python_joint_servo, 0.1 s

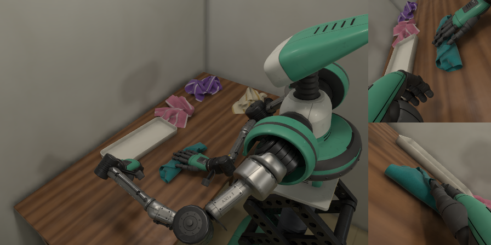R joints 53 3 -96 96 -14 -98 97, 411 123 755, 37 -3 -93, 93 -7 37, 30, tips 55 104 74, 27 143 97, 5 153 102, -17 144 97, -40 123 85. L joints 46 64 -32 84 103 -80 -69, 504 352 867, 2 -1 -100, -26 97 -1, 51, tips 14 -14 124, 21 -79 125, 4 -80 126, -13 -80 122, -28 -82 109. Torso joints 223. Base. Camera -70 814 1708, 46 -63 -62, -83 -56 -4
right.servo_j([0.929, 0.050, -1.668, 1.675, -0.240, -1.713, 1.685])
right.gripper.move(0.030)
right.move_thumb(0.055, 0.104, 0.074)
right.move_index(0.027, 0.143, 0.097)
right.move_middle(0.005, 0.153, 0.102)
right.move_ring(-0.017, 0.144, 0.097)
right.move_little(-0.040, 0.123, 0.085)
left.servo_j([0.801, 1.108, -0.557, 1.459, 1.796, -1.402, -1.202])
left.gripper.move(0.051)
left.move_thumb(0.014, -0.014, 0.124)
left.move_index(0.021, -0.079, 0.125)
left.move_middle(0.004, -0.080, 0.126)
left.move_ring(-0.013, -0.080, 0.122)
left.move_little(-0.028, -0.082, 0.109)
torso.move(0.223)
base.move(0.000, 0.000, 0.000)

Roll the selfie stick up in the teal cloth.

right.servo_j([0.933, 0.056, -1.661, 1.659, -0.237, -1.688, 1.684])
right.gripper.move(0.029)
right.move_thumb(0.056, 0.104, 0.074)
right.move_index(0.027, 0.144, 0.097)
right.move_middle(0.005, 0.154, 0.102)
right.move_ring(-0.018, 0.144, 0.097)
right.move_little(-0.040, 0.122, 0.085)
left.move_thumb(0.014, -0.013, 0.124)
left.move_index(0.021, -0.080, 0.125)
left.move_little(-0.027, -0.082, 0.109)
